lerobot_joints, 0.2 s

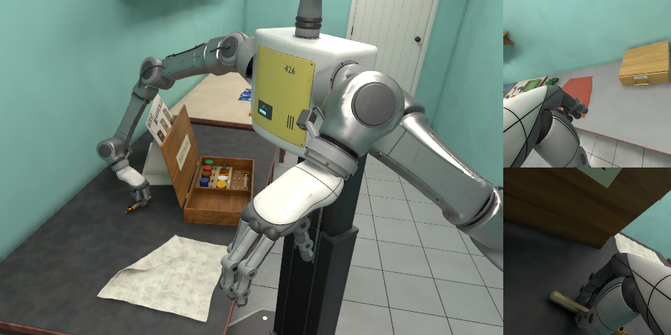R joints 28 71 -94 59 -33 61 25, 317 -535 21, -6 -1 -100, -39 92 2, 8, tips 16 35 134, 27 59 136, 6 61 135, -11 45 63. L joints 12 73 15 134 69 -94 40, 504 447 520, 0 0 -100, -100 0 0, 104, tips 9 10 133, 25 -112 135, 7 -113 135, -11 -113 131. Torso joints 934. Base. Camera 773 745 868, -54 -70 -46, -81 58 6
{"right_j1.pos": 28.2, "right_j2.pos": 70.8, "right_j3.pos": -94.1, "right_j4.pos": 59.2, "right_j5.pos": -32.9, "right_j6.pos": 60.8, "right_j7.pos": 24.6, "right_grip.pos": 8, "right_thumb_x.pos": 16.1, "right_thumb_y.pos": 35.5, "right_thumb_z.pos": 134.3, "right_index_x.pos": 26.6, "right_index_y.pos": 59.3, "right_index_z.pos": 136.0, "right_middle_x.pos": 6.3, "right_middle_y.pos": 60.9, "right_middle_z.pos": 135.2, "right_ring_x.pos": -10.6, "right_ring_y.pos": 44.7, "right_ring_z.pos": 63.1, "left_j1.pos": 12.2, "left_j2.pos": 72.6, "left_j3.pos": 15.0, "left_j4.pos": 133.5, "left_j5.pos": 69.5, "left_j6.pos": -93.9, "left_j7.pos": 40.0, "left_grip.pos": 100, "left_thumb_x.pos": 8.8, "left_thumb_y.pos": 9.9, "left_thumb_z.pos": 133.1, "left_index_x.pos": 24.9, "left_index_y.pos": -112.5, "left_index_z.pos": 134.8, "left_middle_x.pos": 6.5, "left_middle_y.pos": -112.6, "left_middle_z.pos": 135.3, "left_ring_x.pos": -11.3, "left_ring_y.pos": -113.3, "left_ring_z.pos": 131.3, "t1.pos": 934.4, "forward.pos": 0.0, "left.pos": 0.0, "turn_left.pos": 0.0}

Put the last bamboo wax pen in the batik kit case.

{"right_j1.pos": 29.2, "right_j2.pos": 74.7, "right_j3.pos": -93.6, "right_j4.pos": 63.9, "right_j5.pos": -33.4, "right_j6.pos": 60.7, "right_j7.pos": 26.7, "right_grip.pos": 0, "right_thumb_x.pos": 17.9, "right_thumb_y.pos": 53.8, "right_thumb_z.pos": 128.4, "right_index_x.pos": 23.8, "right_index_y.pos": 48.7, "right_index_z.pos": 132.0, "right_middle_x.pos": 5.9, "right_middle_y.pos": 53.9, "right_middle_z.pos": 131.8, "right_ring_x.pos": -10.5, "right_ring_y.pos": 45.1, "right_ring_z.pos": 61.1, "left_j1.pos": 12.1, "left_j2.pos": 72.6, "left_j3.pos": 15.1, "left_j4.pos": 133.6, "left_j5.pos": 69.5, "left_j6.pos": -93.9, "left_j7.pos": 40.0, "left_grip.pos": 100, "left_thumb_x.pos": 8.8, "left_thumb_y.pos": 9.9, "left_thumb_z.pos": 133.1, "left_index_x.pos": 24.9, "left_index_y.pos": -112.5, "left_index_z.pos": 134.8, "left_middle_x.pos": 6.5, "left_middle_y.pos": -112.6, "left_middle_z.pos": 135.3, "left_ring_x.pos": -11.3, "left_ring_y.pos": -113.3, "left_ring_z.pos": 131.3, "t1.pos": 934.5, "forward.pos": 0.1, "left.pos": 0.0, "turn_left.pos": 0.0}
